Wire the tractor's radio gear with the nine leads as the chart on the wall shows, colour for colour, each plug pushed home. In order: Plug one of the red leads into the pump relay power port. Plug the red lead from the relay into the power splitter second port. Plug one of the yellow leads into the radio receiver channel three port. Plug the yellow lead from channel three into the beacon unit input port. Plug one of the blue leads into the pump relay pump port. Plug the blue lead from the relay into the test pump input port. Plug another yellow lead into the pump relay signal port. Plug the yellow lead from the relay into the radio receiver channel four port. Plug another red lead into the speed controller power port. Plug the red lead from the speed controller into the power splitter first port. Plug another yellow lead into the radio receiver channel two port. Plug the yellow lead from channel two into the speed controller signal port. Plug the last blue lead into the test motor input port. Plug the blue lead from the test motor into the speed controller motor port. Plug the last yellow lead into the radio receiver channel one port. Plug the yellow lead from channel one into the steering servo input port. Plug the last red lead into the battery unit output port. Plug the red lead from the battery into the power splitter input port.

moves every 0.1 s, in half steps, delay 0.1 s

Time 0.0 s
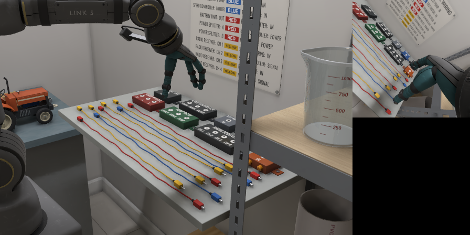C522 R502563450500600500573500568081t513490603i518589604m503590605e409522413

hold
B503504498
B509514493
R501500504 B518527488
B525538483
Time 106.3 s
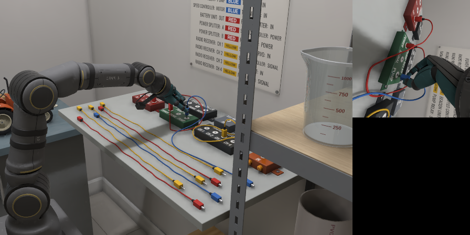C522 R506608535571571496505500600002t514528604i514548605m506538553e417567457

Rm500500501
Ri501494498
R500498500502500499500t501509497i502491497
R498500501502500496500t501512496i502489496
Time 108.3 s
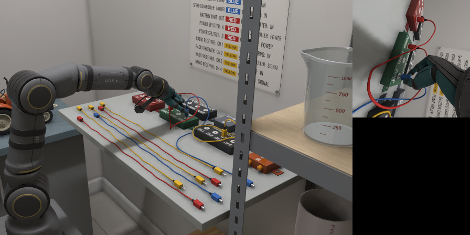C522 R506609535573568497505499600001t513530604i513548605m506538553e416567457

R505518497
R504522495
R504524495
R506526494
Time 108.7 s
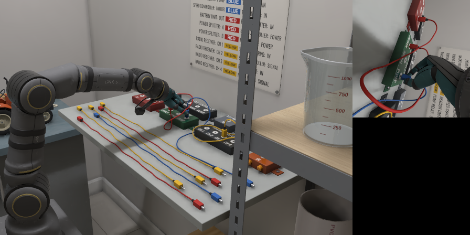C522 R506610535574568498505498600001t512530604i513548605m506538553e416567457

R506526494
R506520494
R507520496
hold
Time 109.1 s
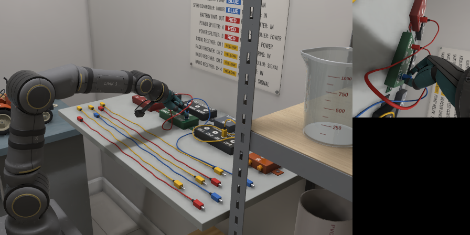C522 R506612535574567498505498600000t511531604i513549606m506538553e416567457

hold
R505510497498500501500t506520491i505477489
R503502498500500500500t503509497i502490497
R502500499t500499500i500501500
hold
Rt500498500i500501500
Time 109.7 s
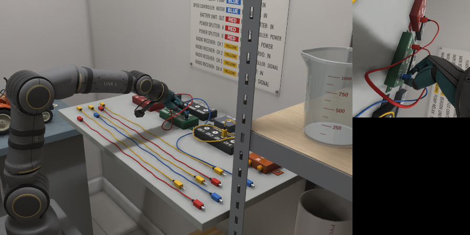C522 R506612535574567498505498600002t511530604i513551606m506538553e415567457

R503500501t500498500i500501500
R497490499t500495500i499504499
R491474501t501495500i500504499m500501503
R481448500m500499505
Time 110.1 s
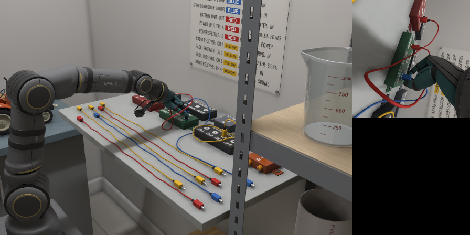C522 R505610535574567498505498600008t511526604i513554605m506538553e415567456

R476424496500502500500t501498501i500501500m500497505
R477412484500506500500m499499505
R484412465500512500500m499501503
R493424438501520502500m500501503
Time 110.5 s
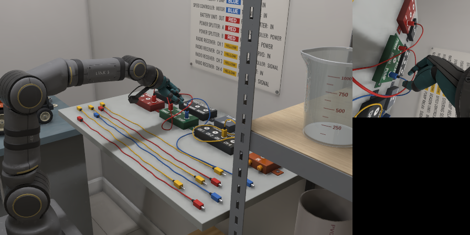C522 R501597532574567496508498600010t512523605i513556605m505537559e409566455

R501440413499528503500m500500502
R509460386499532503500m500499502e443502489
R514478367499532503500
R523490356499532503500m500500501
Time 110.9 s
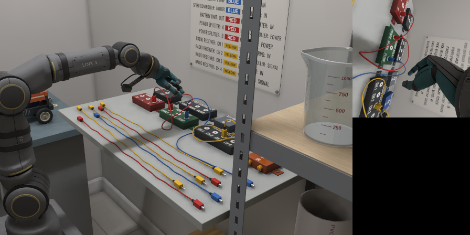C522 R502588514571568483525498597010t512523605i513555605m505536562e400566452

R531496353499532503500
R545498353499532503500
R556502356499532503500
R570508361498532501500
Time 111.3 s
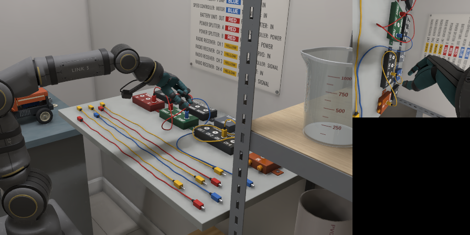C522 R509588489566569471542498591010t512523605i513555605m505536562e396567451

R581518368498534501500
R593536375498534501500
R600556382501532502500
R601578391500532500500
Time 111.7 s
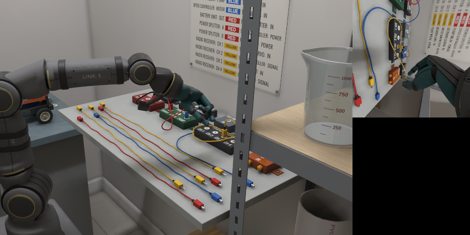C522 R523593466558570458559499581010t512523605i513555605m505536562e406566451

R597594403500532500500
R581600423498532501500
R565596443498530501500
R545582466500526500500
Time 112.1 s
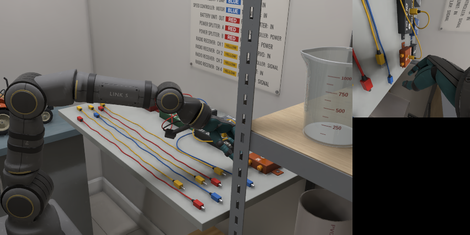C522 R538609451548571448573500568010t512523605i513555605m505536562e420567451

R528568481500520500500
R514548493
R506532498
R501516502500502500500
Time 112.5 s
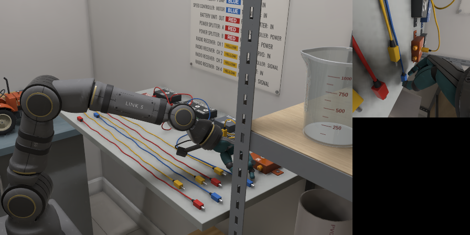C522 R541619448543571444579500561010t512523605i513555605m505536562e425568451

hold
hold
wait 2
Rt500506500i500495500
R498500501500502500500
